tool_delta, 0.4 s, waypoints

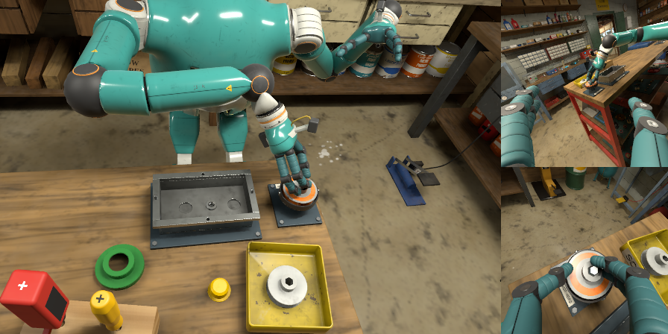R 193 583 469, 55 75 -36, -32 -21 -92, 33, tips 0 -25 145, 12 16 144, -12 33 147. L 372 468 816, -44 7 -89, -82 37 43, 126, tips 0 75 145, 12 -74 147, -12 -74 147. Base. Camera 665, 10 76 64, 99 -13 0

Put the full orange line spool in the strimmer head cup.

R509503490500500500515t500493501i500513502m500504500
